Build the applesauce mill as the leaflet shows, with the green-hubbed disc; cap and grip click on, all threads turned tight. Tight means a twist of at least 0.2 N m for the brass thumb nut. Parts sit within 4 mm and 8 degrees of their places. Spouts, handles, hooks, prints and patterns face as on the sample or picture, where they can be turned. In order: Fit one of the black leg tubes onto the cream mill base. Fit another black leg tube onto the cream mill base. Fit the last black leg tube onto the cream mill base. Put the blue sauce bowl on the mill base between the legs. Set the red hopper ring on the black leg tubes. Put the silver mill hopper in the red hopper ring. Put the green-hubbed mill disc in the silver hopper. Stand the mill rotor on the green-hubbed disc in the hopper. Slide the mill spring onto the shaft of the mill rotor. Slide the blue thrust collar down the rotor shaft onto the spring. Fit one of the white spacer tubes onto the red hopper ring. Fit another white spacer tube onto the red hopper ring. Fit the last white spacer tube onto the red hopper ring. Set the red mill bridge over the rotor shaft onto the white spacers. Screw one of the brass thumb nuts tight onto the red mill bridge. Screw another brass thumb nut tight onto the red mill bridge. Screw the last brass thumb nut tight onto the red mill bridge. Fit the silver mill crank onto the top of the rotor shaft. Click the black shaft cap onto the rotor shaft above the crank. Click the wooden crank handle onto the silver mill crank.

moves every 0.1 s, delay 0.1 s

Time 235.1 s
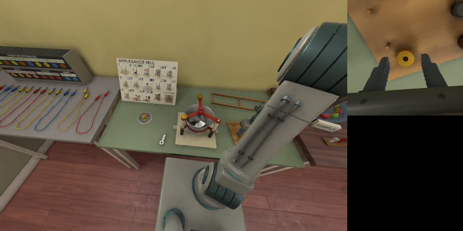C554 R600656328500600500597500477048e560525297

R500512499
R500508500
R500503500
hold
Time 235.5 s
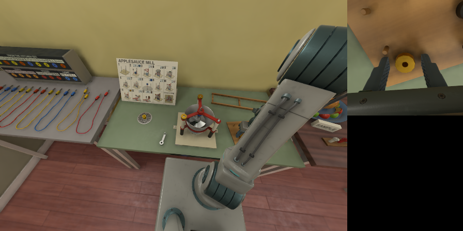C554 R600660328500600500597500477048e562526300

hold
R500500500500500500467
hold
hold
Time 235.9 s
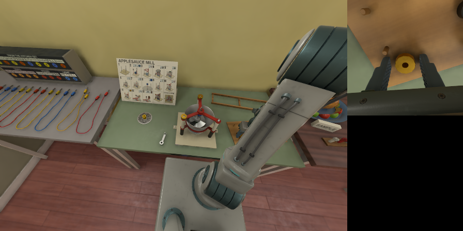C554 R600660328500600500597500477028e562527300

hold
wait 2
R500495500
R500489500
R499478500
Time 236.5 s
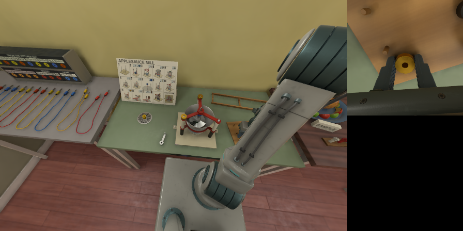C554 R600658328500600500597500477028e561526298

R497469500500498500500
R490459500500496500500
R483453500500493500500
R475451501500490500500
